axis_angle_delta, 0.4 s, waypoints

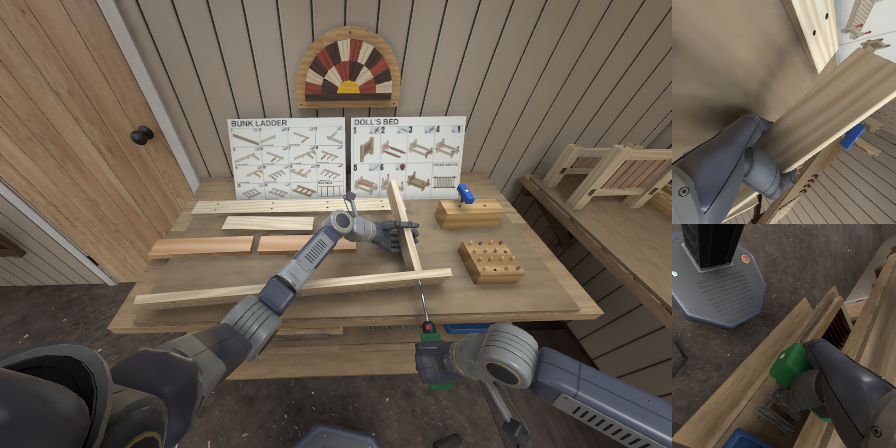R 331 -186 787, 38 -30 -87, -21 89 -40, 0, tips 13 28 126, 22 48 116, 5 37 108, -12 43 114, -27 54 105. L 644 -119 918, 15 -97 19, -36 13 92, 25, tips 17 -26 121, 20 -72 122, 5 -60 122, -12 -67 119, -28 -83 108. Base. Head 10 44. Camera 116 13 1418, 71 13 -69, 18 -98 0

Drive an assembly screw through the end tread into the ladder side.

right position: 0.2 0.9 0.0; rotation: 0.96 0.13 0.25 16.4; thumb: 0.0 1.9 -0.4; index: -0.2 -1.1 -0.6; middle: 0.0 -0.3 -0.2; ring: 0.2 -0.4 -0.2; little: 0.6 -1.0 -0.4
left position: -0.2 0.0 0.0; rotation: -0.99 -0.13 0.01 0.4; gripper: 1.0; thumb: 0.2 -4.6 -2.3; index: 0.0 2.1 -0.5; middle: 0.0 0.2 0.0; ring: 0.1 0.4 0.0; little: 0.2 0.5 0.1
base: 0.0 0.0 0.0
